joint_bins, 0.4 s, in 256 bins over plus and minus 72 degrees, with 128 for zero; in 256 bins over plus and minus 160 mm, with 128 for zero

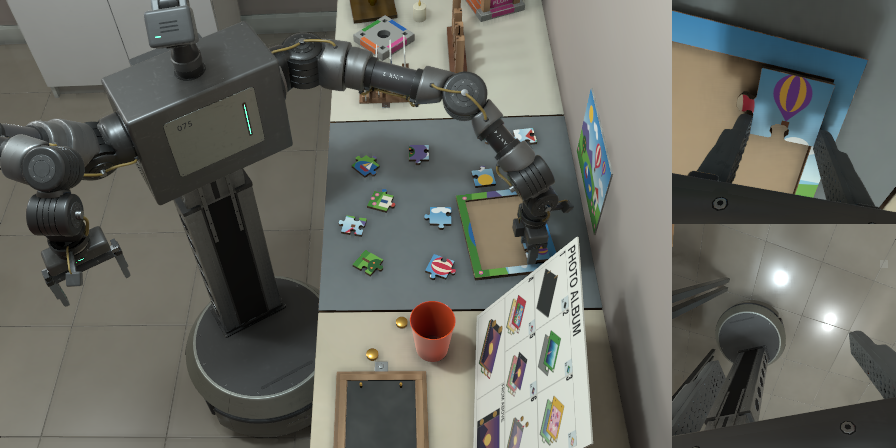R joints -18 141 38 114 -75 46 146, 413 -366 1358, 0 0 -100, 0 -100 0, 110. L joints 85 48 -124 50 -57 20 -15, 551 590 928, 0 0 -100, 91 -41 0, 56. Torso joints 872. Base. Camera 1416 -296 2557, -57 25 -78, 49 87 -8

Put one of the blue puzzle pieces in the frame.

128 128 128 128 128 128 128 255 126 127 128 126 129 129 128 115 128 128 128 128
